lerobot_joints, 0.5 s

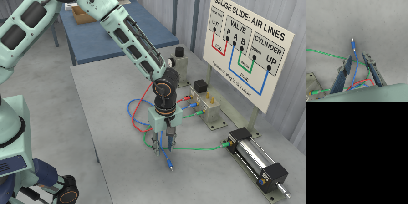R joints -7 46 -28 103 32 40 48, 511 -119 54, 0 0 -100, -100 -4 0, 40. Torso joints 380. Base. Camera 255 -661 760, 29 71 -64, 93 -37 0
{"j1.pos": -7.2, "j2.pos": 45.6, "j3.pos": -28.0, "j4.pos": 103.0, "j5.pos": 32.3, "j6.pos": 39.6, "j7.pos": 48.5, "grip.pos": 29, "t1.pos": 380.4, "forward.pos": 0.0, "left.pos": 0.0, "turn_left.pos": 0.0}

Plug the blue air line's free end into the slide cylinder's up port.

{"j1.pos": -20.0, "j2.pos": 49.1, "j3.pos": -39.8, "j4.pos": 102.7, "j5.pos": 25.4, "j6.pos": 37.2, "j7.pos": 63.8, "grip.pos": 29, "t1.pos": 380.5, "forward.pos": 0.0, "left.pos": 0.0, "turn_left.pos": 0.0}
